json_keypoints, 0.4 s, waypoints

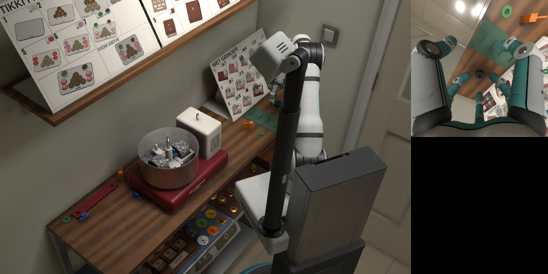R 619 -232 990, -1 1 -100, 99 13 -1, 101, tips 0 -74 147, 62 -20 147, 16 23 147, -44 60 147, -27 -9 147. Base. Camera -821 722 2286, 68 -28 -68, -37 -93 0
{"arm": {"points": [620.8, -233.1, 1110.0, 558.8, -239.4, 990.8, 679.2, -223.6, 989.2], "thumb": [0.0, -73.6, 146.6], "index": [62.5, -20.2, 146.7], "middle": [16.3, 23.1, 147.1], "ring": [-43.6, 60.1, 146.9], "little": [-27.0, -8.7, 146.8]}, "base": [0.0, 0.0, 0.000]}

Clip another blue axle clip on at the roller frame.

{"arm": {"points": [680.3, -361.8, 1052.0, 622.8, -341.1, 932.1, 737.3, -382.1, 931.8], "thumb": [0.0, -73.5, 146.7], "index": [62.2, -19.8, 146.7], "middle": [16.3, 23.2, 147.1], "ring": [-43.3, 59.9, 146.9], "little": [-27.2, -8.7, 146.8]}, "base": [0.0, -0.1, 0.000]}
